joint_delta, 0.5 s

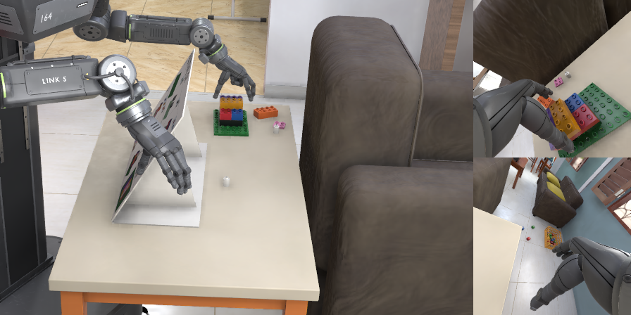R joints 54 58 -67 115 39 -69 59, 520 -227 242, 0 0 -100, 100 0 0, 81, tips 13 -10 103, 18 89 104, 3 90 105, -11 90 102, -24 88 86. L joints -35 20 41 105 36 -52 0, 260 533 77, -1 -1 -100, -86 -51 1, 81, tips 12 11 103, 20 -88 105, 6 -89 105, -9 -34 53, -18 -33 47. Torso joints 671. Base. Camera 1198 -1279 923, -40 80 -45, 88 47 5

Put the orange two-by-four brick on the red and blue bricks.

L668544515393343412663499t500501500i500499500m500500500r500500502l501500501
